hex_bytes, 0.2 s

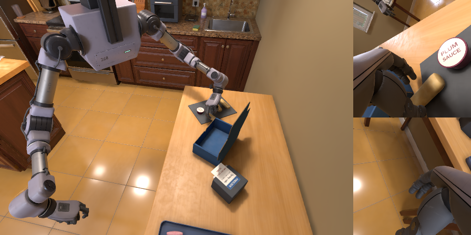R -443 846 243, -15 97 -17, 91 20 35, 70, tips 15 4 124, 24 89 125, 5 89 125, -11 40 66, -27 38 59. L 231 810 838, 21 93 -31, 74 5 67, 50, tips 15 -14 124, 23 -80 125, 5 -80 126, -11 -40 66, -27 -37 59. Base. Camera 858, 0 71 71, 100 0 0

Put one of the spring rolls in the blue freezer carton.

8008008008008008004568008008008008008008008008008008008008008008008277FF8B97FF7FA7F88F78007E38007FC82D80080082B800800800800800800800800800800
